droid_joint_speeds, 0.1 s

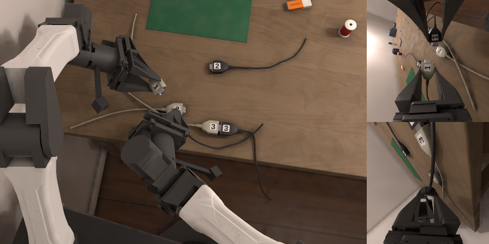R joints 65 53 75 -3 127 -27, 416 194 60, 81 34 -47, -58 45 -68, 30. L joints -16 46 87 50 32 25, 473 260 79, 22 -82 -52, -56 33 -76, 31. Camera 214 112 856, 24 7 -97, 29 -96 0

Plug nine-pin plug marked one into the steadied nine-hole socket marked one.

[0.32, 0.32, -0.30, 0.00, 0.86, -0.11, 0.73, -0.11, -0.17, 0.45, 0.16, -0.30, -0.85, 0.72]
